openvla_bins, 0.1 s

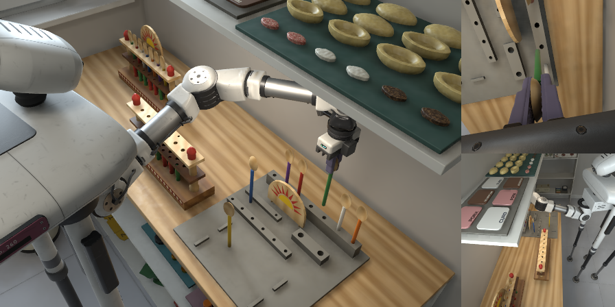R 273 36 1165, 0 73 69, 79 -42 45, 9. Base. Camera 1101, 0 -72 -69

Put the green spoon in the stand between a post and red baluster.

109 122 123 128 128 128 1 128 128 128
